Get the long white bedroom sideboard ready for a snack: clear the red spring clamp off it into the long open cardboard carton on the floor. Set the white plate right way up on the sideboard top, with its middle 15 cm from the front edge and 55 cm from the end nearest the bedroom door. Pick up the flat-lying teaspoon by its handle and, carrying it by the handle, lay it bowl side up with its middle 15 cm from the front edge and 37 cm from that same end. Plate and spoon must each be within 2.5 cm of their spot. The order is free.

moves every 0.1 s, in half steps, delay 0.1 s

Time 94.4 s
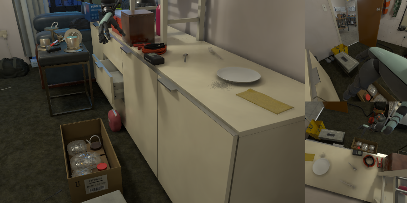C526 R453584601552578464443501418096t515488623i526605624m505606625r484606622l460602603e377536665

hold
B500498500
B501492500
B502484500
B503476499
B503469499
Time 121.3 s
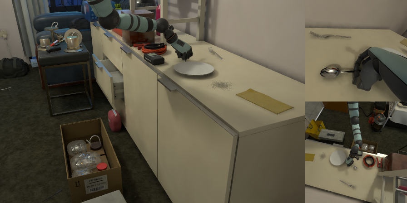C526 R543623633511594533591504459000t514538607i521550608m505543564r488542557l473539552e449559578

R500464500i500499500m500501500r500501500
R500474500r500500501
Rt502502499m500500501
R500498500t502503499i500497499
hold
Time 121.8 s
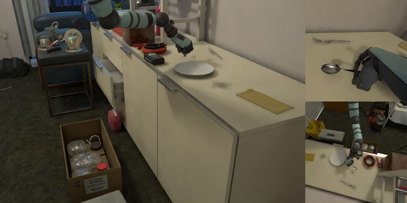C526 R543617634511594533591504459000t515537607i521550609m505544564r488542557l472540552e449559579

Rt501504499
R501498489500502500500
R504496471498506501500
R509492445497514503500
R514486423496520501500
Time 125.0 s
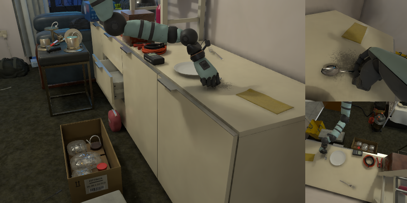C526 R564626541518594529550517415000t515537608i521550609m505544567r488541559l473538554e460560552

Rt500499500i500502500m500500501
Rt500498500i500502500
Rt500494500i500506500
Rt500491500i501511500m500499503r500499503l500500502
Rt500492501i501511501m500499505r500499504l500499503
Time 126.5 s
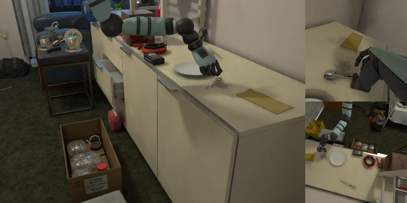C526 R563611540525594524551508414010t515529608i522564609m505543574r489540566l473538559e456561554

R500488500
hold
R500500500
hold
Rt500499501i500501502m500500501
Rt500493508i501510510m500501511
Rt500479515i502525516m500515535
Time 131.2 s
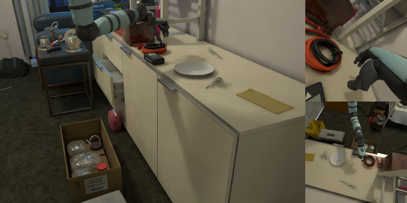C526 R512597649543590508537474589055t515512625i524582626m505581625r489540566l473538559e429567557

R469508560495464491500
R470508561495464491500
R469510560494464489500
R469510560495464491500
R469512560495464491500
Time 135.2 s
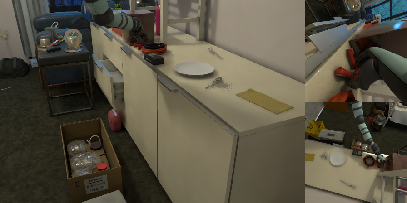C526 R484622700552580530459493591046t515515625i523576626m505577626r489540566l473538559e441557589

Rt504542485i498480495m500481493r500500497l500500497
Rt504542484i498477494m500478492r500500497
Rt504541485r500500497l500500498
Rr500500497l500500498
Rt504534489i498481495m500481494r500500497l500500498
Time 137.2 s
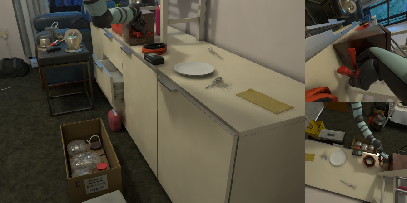C526 R484603700552580530459493591042t515519624i523576626m505576625r488543555l472540551e440558586

R466508471498494501500
R445516452498490504500
R432516442498488504500
R421522433497488505500
R418522433497488505500
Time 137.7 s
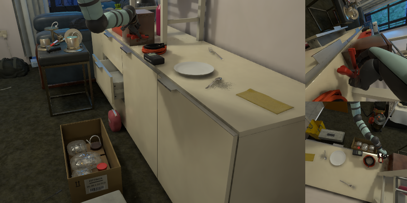C526 R473606691548581532453493588042t515519624i523576626m505576625r488543555l472540551e434563575

R420524431497486503500
R420528431497488503500
R423534432497488503500
R424540433496488501500
R430546434496490501500
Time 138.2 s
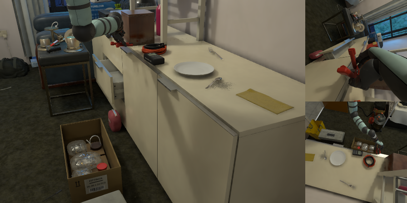C526 R452612674542584535444494583042t515519624i523576626m505576625r488543555l472540551e424568555

R431550435498490501500
R434558436498490501500
R433562438497492503500
R436564441498492501500
R439566442498492501500
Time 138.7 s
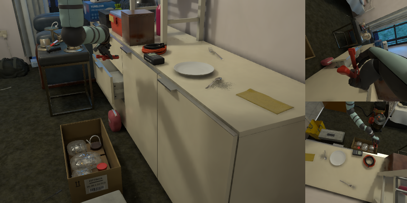C526 R430628654538585536436495577042t515519624i523576626m505576625r488543555l472540551e418567537

R440570440498492501500
R440570443500492500500
R439570442500494500500
R440570443500494503500
R443572443500492503500
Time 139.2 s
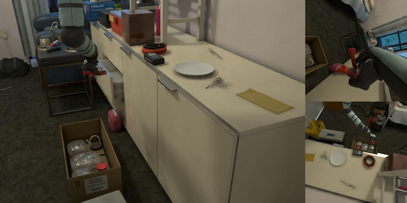C526 R413648637535586538431496572042t515519624i523576626m505576625r488543555l472540551e422566527

R444572445498492501500
R446570444498490501500
R448568447501490502500
R452566449500490503500
R455562452500490503500
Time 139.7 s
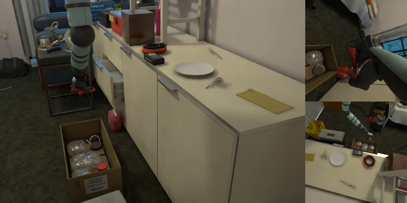C526 R399666623531586541426495567042t515519624i523576626m505576625r488543555l472540551e430566532

R460554458498492501500
R468542464498492501500
R481526477
R494512489
hold
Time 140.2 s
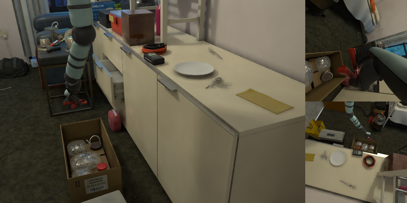C526 R388681611526587543421494561042t515519624i523576626m505576625r488543555l472540551e428568544

hold
hold
R497500500
R499506498e502508499
R500514500e503516497
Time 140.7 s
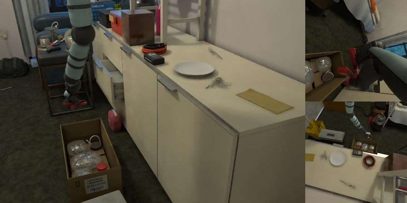C526 R388682611526587543421494561042t515519624i523576626m505576625r488543555l472540551e427568544

R500520500e503522497
R498526501e502528499
R500532500e502534499
R500538500e500538500
R500544500e495540504
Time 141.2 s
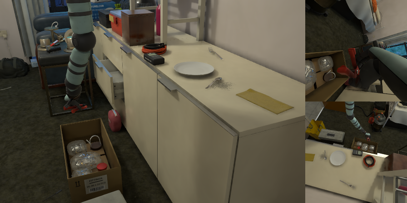C526 R388688611526587543421494561042t515519624i523576626m505576625r488543555l472540551e427574544

R498550501e486542509
R500548500e491542508
R500544500e497540503
R502540499e502540499
R500538500e502540499
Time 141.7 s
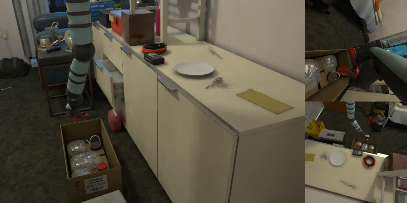C526 R388703611526587543421494561042t515519624i523576626m505576625r488543555l472540551e425586546

R500536500e505540496
R500538500e503540497
R500540500e500540500
R500540500e500540500
R498540501e498540501
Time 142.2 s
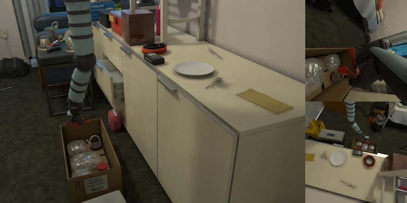C526 R388714611526587543421494561042t515519624i523576626m505576625r488543555l472540551e425597546

R500540500e502540499
R499538498e505540496
R499540498e502540499
R500540500e502540499
R501542502e498540501
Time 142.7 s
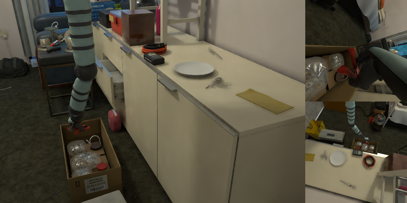C526 R388724611526587543421494561042t515519624i523576626m505576625r488543555l472540551e425609546

R500540500e500540500
R498538501e503540497
R500540500e502540499
R502540499e502540499
R499538498e503540497
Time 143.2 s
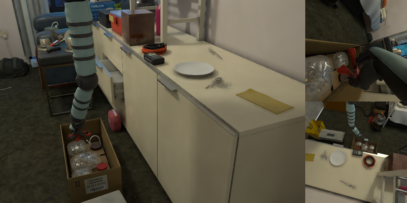C526 R388736611526587543421494561042t515519624i523576626m505576625r488543555l472540551e425620546

R500538500e502540499
R500538500e502540499
R500540500e502540499
R500542500e498542501
R500542500e498540501
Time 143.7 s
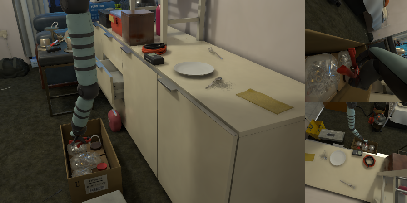C526 R388748611526587543421494561042t515519624i523576626m505576625r488543555l472540551e425631546

R498538501t504541485e502540499
R500538500e502540499
R502540499e502540499
R500540500e500540500
R498538501e502540499
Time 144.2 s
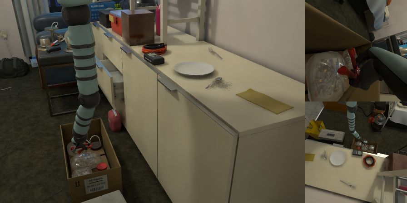C526 R388759611526587543421494561042t514519624i523576626m505576625r488543555l472540551e425642546

R498538501e503540497
R500538500e505540496
R502534499e509540492
R502528499e515538487
R500520500e509528492
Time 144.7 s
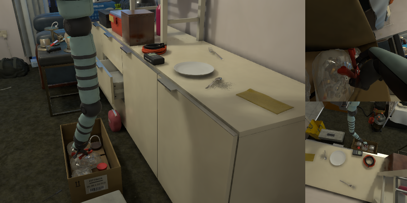C526 R388769611526587543421494561042t514519624i523576626m505576625r488543555l472540551e426654545

R500512500e502514499
R499508498e497506503
hold
R500502500
Rt507541485
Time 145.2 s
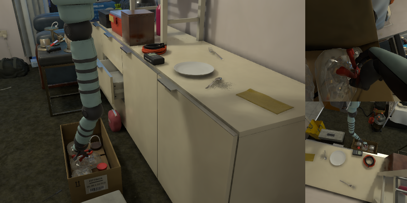C526 R388771611526586543421494561042t513519624i523575626m505576625r488543555l472540551e428658544

hold
Rt507537488i498479495m500480493
Rt502518497i499491499m500491498
Rt499500500i500500499m500501500
Rt499500500i500501500
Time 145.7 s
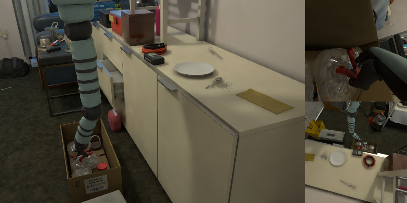C526 R388771611526587543421494561043t514518624i523576626m505576625r488543555l472540551e428658544

Rt499500500
Rt500500499m500501500
Rt500498500i500501500m500502500
Rt500495500i500505500m500506500r500499502l500499501
Rt501492500i501508500m500508500r500499505l500499504
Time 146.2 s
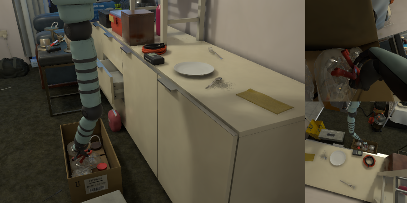C526 R388771611526587543421494561048t513516624i523578626m505579625r488543555l472540551e428658544

Rt501492500i501508500m500509500r500498507l500499504
Rt501495500i500504500m500505500r500498506l500499505
Rt501498500i500501500m500501500r500499505l500499505
Rm500498500
R500488500r500500502
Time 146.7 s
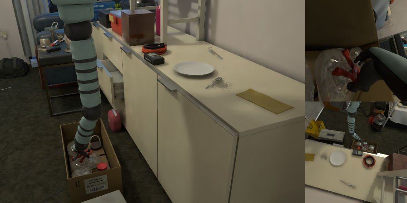C526 R388771611526587543421494561064t515508624i524586626m505587625r489540564l473538558e428658544

R500470500t500499500m500499500l500500501
R502452499r500500501
R502436499m500501500
R500422500t500497500i500503500m500503500
R500414500t500499500i500501500m500501500
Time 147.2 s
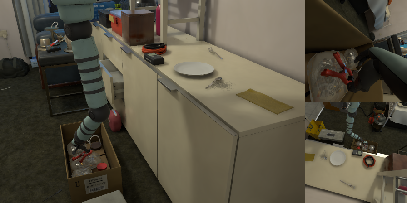C526 R388761611526587542421494561064t515507624i524586626m505586625r489540566l473538559e437656537

R500410500t500496500i500504500m500504500
R501408502t500499500i500501500m500501500
R500410503t500496500i500504500m500504500
R498414501t500499500i500501499m500501500
R498428501t500496500i500504499m500504500
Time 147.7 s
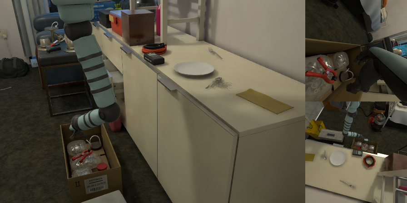C526 R388734611526587542421494561072t515503624i524591626m505591625r489540566l473538559e451651528

R500448500t501495500i500505500m500505500
R500470500
Rt500497500
Rt500499500
hold
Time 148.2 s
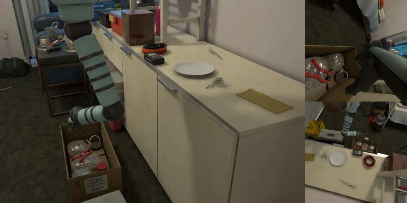C526 R388724611526587542421494561083t515498624i525596626m505596625r489540566l473538559e455649526

hold
hold
hold
hold
hold
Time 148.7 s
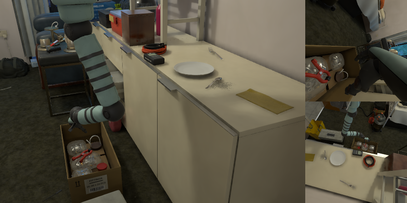C526 R388724611526587543421494561083t515498624i525596626m505596625r489540566l473538559e455649526

hold
hold
hold
hold
hold
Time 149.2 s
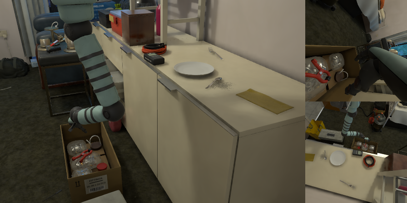C526 R388724611526587543421494561083t515498624i525596626m505596625r489540566l473538559e455649526

done
